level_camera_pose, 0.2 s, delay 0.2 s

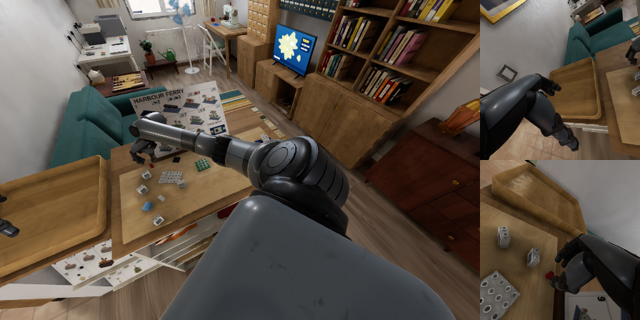R -440 589 479, -1 100 0, -99 -1 -15, 30, tips 17 24 123, 26 70 124, 6 70 125, -13 40 67. L -519 345 125, 0 100 0, 85 0 -53, 96, tips 17 13 122, 29 -106 123, 6 -107 125, -18 -107 121. Base. Head -58 51. Camera 657, 0 78 63, 100 0 0
R390647370499600500401499485030t500500500i500500500m500500500r500500500 L370586281500600500585500447096t500500500i500500500m500500500r500500500 B500500500 E500500

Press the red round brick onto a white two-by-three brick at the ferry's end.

R390651370499600500401499485030m500500499
